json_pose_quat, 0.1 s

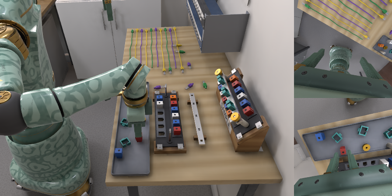R 444 -485 60, 0 0 -100, 24 97 0, 26. L 457 48 228, 0 0 -100, 0 -100 0, 110. Camera 360 -968 625, 18 72 -67, 96 -27 -4
{"right": {"position": [0.444, -0.485, 0.060], "rotation": [0.002, -0.120, -0.993, -0.001], "gripper": 0.026}, "left": {"position": [0.457, 0.048, 0.228], "rotation": [0.000, -1.000, 0.000, 0.001], "gripper": 0.110}}

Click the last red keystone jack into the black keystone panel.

{"right": {"position": [0.445, -0.486, 0.057], "rotation": [0.002, -0.125, -0.992, 0.003]}, "left": {"rotation": [0.000, -1.000, 0.000, 0.000]}}
